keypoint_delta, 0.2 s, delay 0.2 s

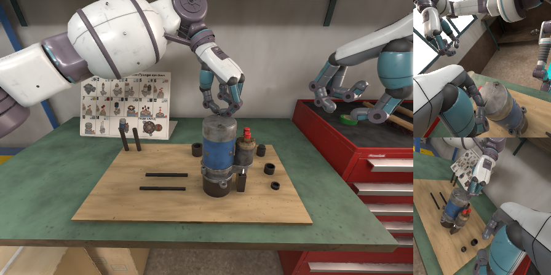R 249 138 307, 0 100 0, -52 0 86, 12, tips 24 36 134, 26 81 136, 9 54 93. L 36 195 443, 0 100 0, -81 0 59, 0, tips 24 -45 133, 27 -69 136, 9 -56 78. Base. Camera 436, 0 52 86, 100 0 0

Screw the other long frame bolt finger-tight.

R500500500502500497497500505t500500500i500500500m500500500 L500502501494499491501499507t500502500i500499500m500500500 B500500500
